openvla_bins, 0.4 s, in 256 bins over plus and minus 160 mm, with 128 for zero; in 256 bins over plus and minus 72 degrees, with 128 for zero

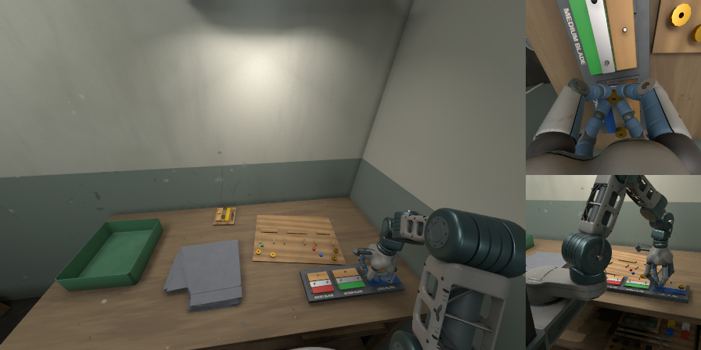R 441 403 712, 0 86 52, 75 -34 57, 17, tips 0 -17 156, 18 0 157, 0 19 157, -17 0 157. Base. Camera 773, 0 -85 -52

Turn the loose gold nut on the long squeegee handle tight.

128 128 128 128 202 174 4 128 128 128 128 128 128 128 128 128 128 128 128 128 128 128
